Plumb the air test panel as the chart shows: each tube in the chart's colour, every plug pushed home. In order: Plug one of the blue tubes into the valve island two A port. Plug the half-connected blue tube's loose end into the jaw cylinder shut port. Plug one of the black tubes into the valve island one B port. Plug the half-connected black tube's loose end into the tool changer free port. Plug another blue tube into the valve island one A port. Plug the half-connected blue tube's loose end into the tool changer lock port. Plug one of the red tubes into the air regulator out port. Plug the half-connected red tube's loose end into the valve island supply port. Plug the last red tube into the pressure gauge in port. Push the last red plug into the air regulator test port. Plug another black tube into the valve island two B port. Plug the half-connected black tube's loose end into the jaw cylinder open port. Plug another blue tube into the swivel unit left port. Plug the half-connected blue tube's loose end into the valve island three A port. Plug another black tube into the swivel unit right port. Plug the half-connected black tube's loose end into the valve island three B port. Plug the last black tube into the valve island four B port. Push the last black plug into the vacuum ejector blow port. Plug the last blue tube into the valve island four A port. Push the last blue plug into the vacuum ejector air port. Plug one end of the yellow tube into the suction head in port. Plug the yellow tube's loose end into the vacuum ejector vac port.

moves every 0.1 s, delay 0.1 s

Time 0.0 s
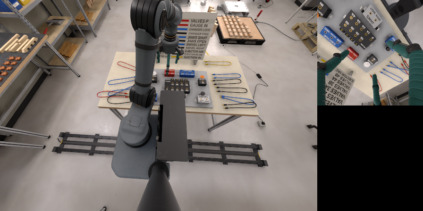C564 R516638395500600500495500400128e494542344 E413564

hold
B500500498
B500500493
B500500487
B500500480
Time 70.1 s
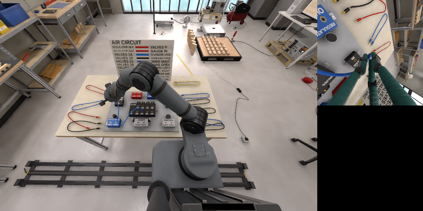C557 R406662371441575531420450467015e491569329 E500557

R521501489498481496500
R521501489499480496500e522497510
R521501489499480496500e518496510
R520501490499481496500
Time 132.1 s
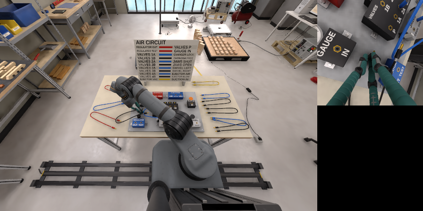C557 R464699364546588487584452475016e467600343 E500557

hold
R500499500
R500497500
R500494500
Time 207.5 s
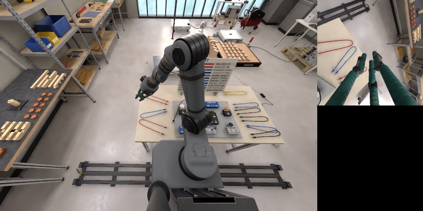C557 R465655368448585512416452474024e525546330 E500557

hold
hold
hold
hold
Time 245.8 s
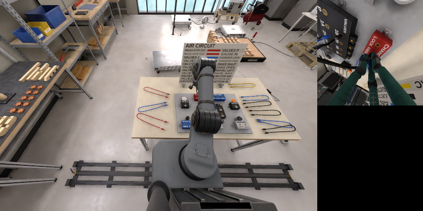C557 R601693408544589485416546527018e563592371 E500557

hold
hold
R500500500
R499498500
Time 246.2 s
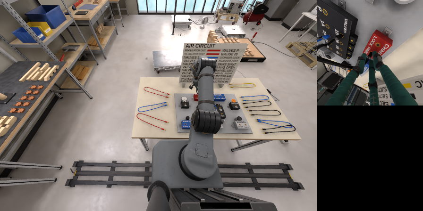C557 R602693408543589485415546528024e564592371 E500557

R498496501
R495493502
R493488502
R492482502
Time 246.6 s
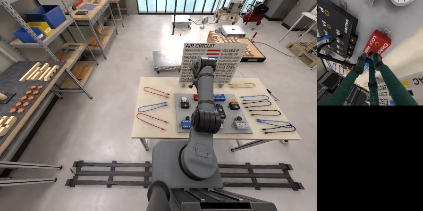C557 R600690408543589486415546528024e563591371 E500557

R492476502
R493470502
R494465502
R497462501
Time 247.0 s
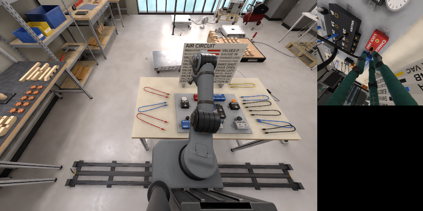C557 R597676409543589486415545528024e560582368 E500557

R499460500
R500460500
R500460500
R500459499
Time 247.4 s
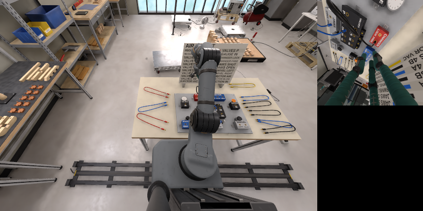C557 R596661410543589486415545528024e559576365 E500557

R500459499
R501460500
R501461500
R500466500
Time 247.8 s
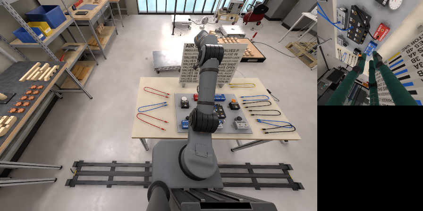C557 R596641409543589486415545528024e558569361 E500557

R500472500
R501481500
R501489500
R500495500
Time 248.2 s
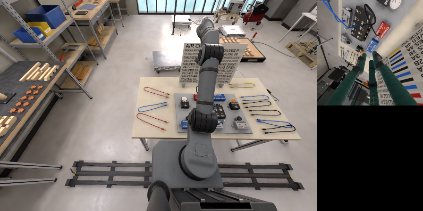C557 R596631410543589486415545528024e558569361 E500557

hold
hold
hold
hold
R500501500500499500500
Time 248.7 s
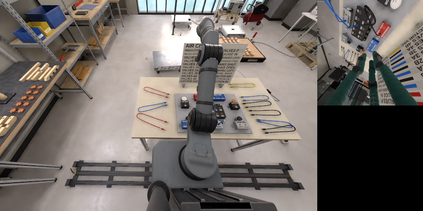C557 R596631409543589486415546528024e557569362 E500557

R497501500498496500500
R491501499495492499500
R483502499491486499500
R477502498488479499500
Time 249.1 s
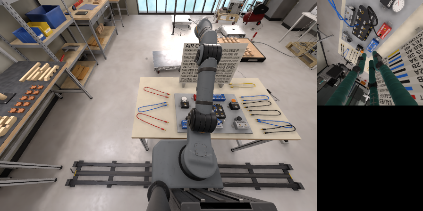C557 R592631409546588485413548513024e554569362 E500557

R471503497484474499500e471496499
R467503495480469498500e465496499
R461502494477465498500e462496497
R458502492473460498500e459495494
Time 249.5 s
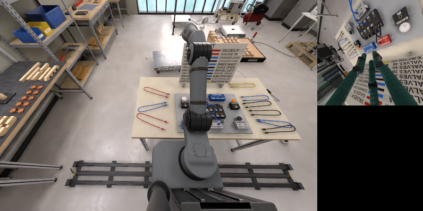C557 R578632407555582484421546460024e540566360 E500557

R457501489470458497500e456494492
R455500488467456496500e454494489
R453500486465454495500e453494486
R453499484462453494500e453494482
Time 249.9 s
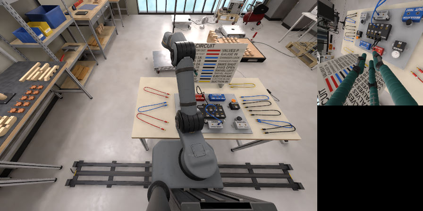C557 R562633403568573488462520410024e526564357 E500557

R454498483461454493500e454494480
R456497482461456492500e456494477
R458497482461457490500e459494475
R460497481461459489500e462495474
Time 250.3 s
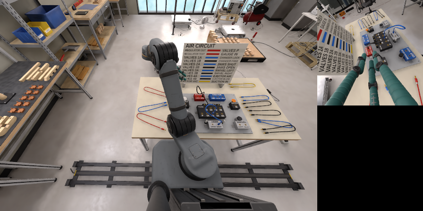C557 R540632394581558504534458416024e502560345 E500557

R464497481463463488500e466495474
R468498482466466488500e470496475
R471498484470470488500e474496476
R475498485474474488500e479497479
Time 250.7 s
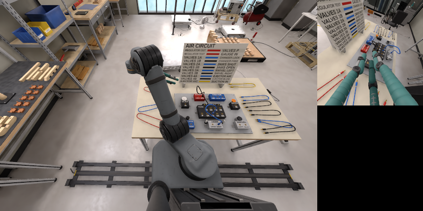C557 R527631387585550519553422467024e491558336 E500557

R479498487478478489500e483497481
R484499489482483491500e487498485
R489499492487489493500e491499490
R494500496492493496500e494500494
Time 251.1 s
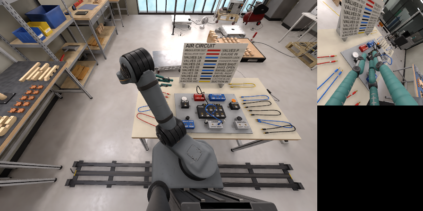C557 R518630382584544531544410509024e484556328 E500557

R498500498
hold
R500500500500500500500
hold
hold
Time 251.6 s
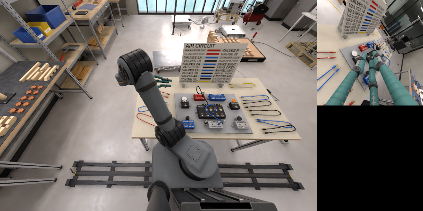C557 R517630381584543532541410515024e482556326 E500557

R500503500
R500506500
R500513500
R500519500
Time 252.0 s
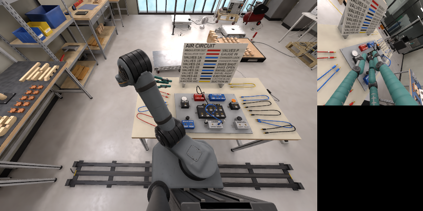C557 R517633381584543532541410515024e481558327 E500557

R500526500
R500531500
R500533500
R500534500
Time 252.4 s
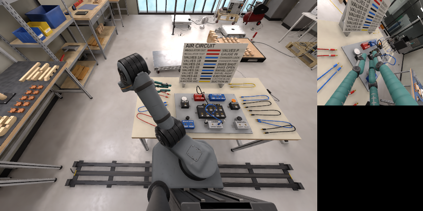C557 R517645381584543532540410515024e477565332 E500557

R500534500
R499534500
R499534500
R500534500
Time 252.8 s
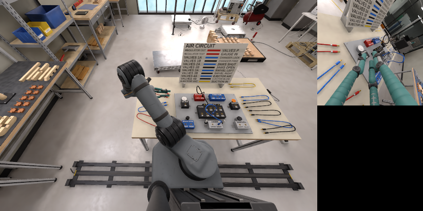C557 R517661381585543532540410515024e472576338 E500557

R500534500
R500534500
R500534500
R500534500
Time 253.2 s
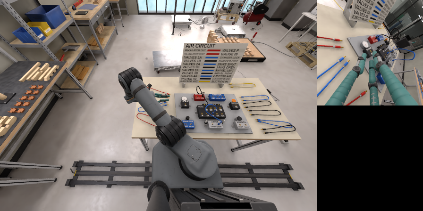C557 R517676381585543532540410515024e468589342 E500557

R499533500500500501500
R499533501
R500530500
R501526500
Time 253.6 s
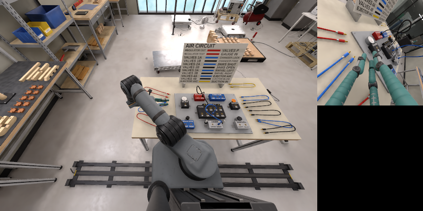C557 R517690381585543532540410514024e467602344 E500557

R500519500
R500512500
R499506500
hold
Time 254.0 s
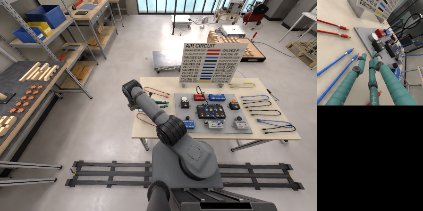C557 R517696381584543532540410515024e466607345 E500557

hold
R500500500
hold
R499502502
R498503504499501501500
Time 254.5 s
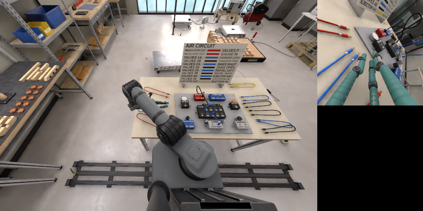C557 R517696381584543532541410515024e466607345 E500557

R497506508499501503500
R496510511499501504500
R495513512498501504500
R495514511498501504500
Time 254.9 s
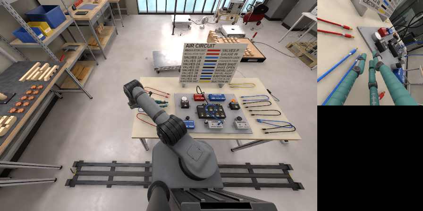C557 R515699385583547530545412516024e468610347 E500557

R496514508499501503500
R498515504
R499513501500500501500
R500511500
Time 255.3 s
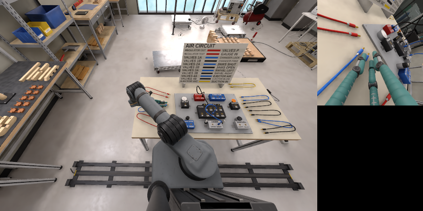C557 R514705388582550528547413516024e470614348 E500557

R500508501
R500505500
hold
R499503501500499501476
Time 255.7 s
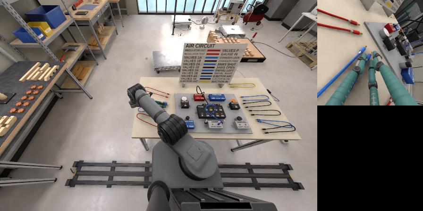C557 R514708388582550528548414516024e470617348 E500557

hold
hold
hold
hold
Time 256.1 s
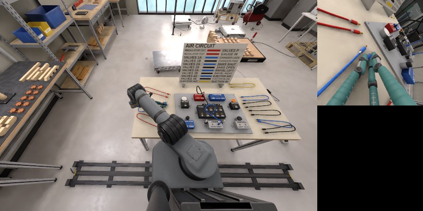C557 R514708388582551528548414516016e470617348 E500557

hold
hold
hold
R500501501
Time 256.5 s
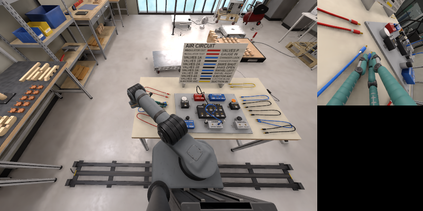C557 R514708388581551528548414516015e470617348 E500557

hold
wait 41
R500499500
R500496500
R500489500
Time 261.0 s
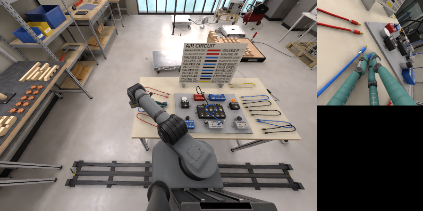C557 R514707388581551529548414516015e470616348 E500557

R500482500
R500478500
R500476500
R500480500
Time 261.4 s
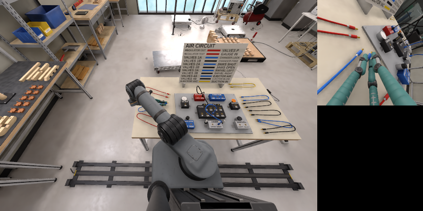C557 R514700388581551529549414516015e470609348 E500557

R500486500
R501493500
hold
R500500500
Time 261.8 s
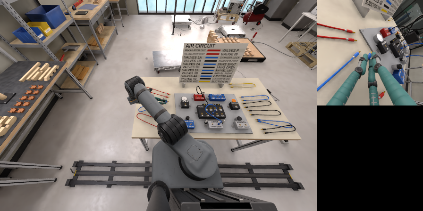C557 R514695388581551529548414516015e470603348 E500557

hold
hold
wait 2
R500496500
R500491500
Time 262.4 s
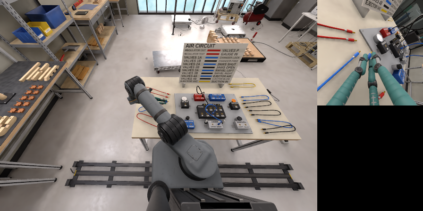C557 R514694388581551529548414516015e470603348 E500557

R500485500
R500479500
R500472500
R500469499
